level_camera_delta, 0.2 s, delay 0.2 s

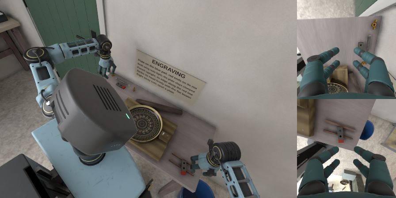R 325 694 168, 0 100 0, 98 0 -22, 34, tips 19 -25 131, 19 25 131, -19 25 131, -19 -25 131. L -172 698 719, 1 100 0, 55 -1 83, 33, tips 18 25 131, 19 -25 131, -19 -25 131, -19 25 131. Base. Camera 855, 10 79 61, 99 -13 0

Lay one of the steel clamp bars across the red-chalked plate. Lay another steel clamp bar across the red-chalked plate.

R491532513500499500501t500500500i500500500m500500500r500500500 L531534517500499500501t500500500i500500500m500500500r500500500
